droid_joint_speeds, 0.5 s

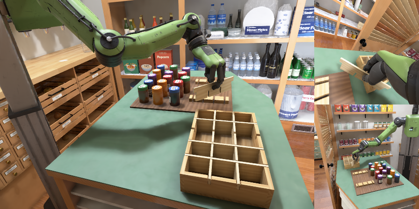R joints 19 42 79 -96 82, 467 -569 1026, 2 -6 -100, -10 -99 5, 0, tips 16 38 124, 24 53 125, 6 53 125, -10 41 58. Torso joints 867. Base. Camera -39 -990 1293, 47 75 -46, 82 -57 -8

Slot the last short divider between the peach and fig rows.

[0.22, 0.11, -0.57, -0.03, 0.37, 1.00, 0.000, 0.000, 0.000, 0.000, 0.000, 0.000, 0.000, 0.000, 0.000, 0.000, 0.000, 0.000, 0.000, 0.000, 0.000, 0.000]
